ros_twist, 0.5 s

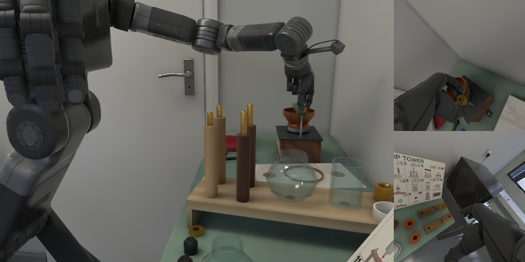R 289 -501 348, 0 0 -100, 50 -87 0, 96, tips 15 -12 123, 21 106 124, 4 106 125, -13 107 122, -28 104 102. L 590 217 186, -2 4 -100, -35 -94 -3, 30, tips 15 -24 124, 24 -70 125, 6 -69 125, -10 -40 66, -21 -39 60. Base. Camera 440 -759 377, -15 95 -26, 99 15 -3

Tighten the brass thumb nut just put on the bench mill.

right_twist: {linear: {x: 0.000, y: 0.001, z: 0.000}, angular: {x: 0.00, y: 0.00, z: 0.00}}
right_gripper: {position: 0.096}
right_thumb: {thumb_x: 0.000, thumb_y: 0.000, thumb_z: 0.000}
right_index: {index_x: 0.000, index_y: 0.000, index_z: 0.000}
right_middle: {middle_x: 0.000, middle_y: 0.000, middle_z: 0.000}
right_ring: {ring_x: 0.000, ring_y: 0.000, ring_z: 0.000}
right_little: {little_x: 0.000, little_y: 0.000, little_z: 0.000}
left_twist: {linear: {x: 0.000, y: 0.000, z: 0.000}, angular: {x: 0.00, y: 0.01, z: 0.40}}
left_gripper: {position: 0.018}
left_thumb: {thumb_x: 0.000, thumb_y: -0.013, thumb_z: 0.000}
left_index: {index_x: -0.001, index_y: 0.014, index_z: 0.000}
left_middle: {middle_x: 0.001, middle_y: 0.014, middle_z: 0.000}
left_ring: {ring_x: 0.000, ring_y: 0.000, ring_z: 0.000}
left_little: {little_x: 0.000, little_y: 0.000, little_z: 0.000}
cmd_vel: {linear: {x: 0.000, y: 0.000}, angular: {z: 0.000}}
